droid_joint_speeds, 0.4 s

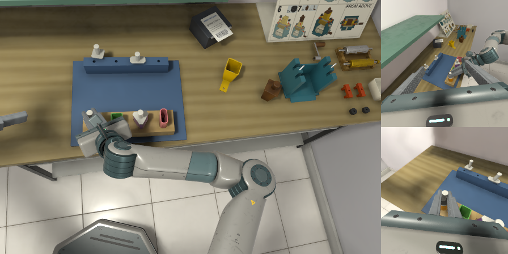R joints 72 20 -82 124 -146 71 64, 571 129 967, 53 57 -63, 68 -73 -9, 17. L joints 58 63 -13 142 -91 79 32, 494 230 1218, 64 -57 -51, -65 -76 4, 128. Torso joints 687. Base. Camera 318 -108 1773, 34 -7 -94, 22 -96 16

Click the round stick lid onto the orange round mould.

[0.05, -0.05, -0.04, 0.03, -0.05, 0.13, 0.00, 0.93, -0.01, 0.00, 0.00, 0.00, -0.01, 0.00, 0.00, 0.00, 0.002, 0.000, 0.000, 0.000]
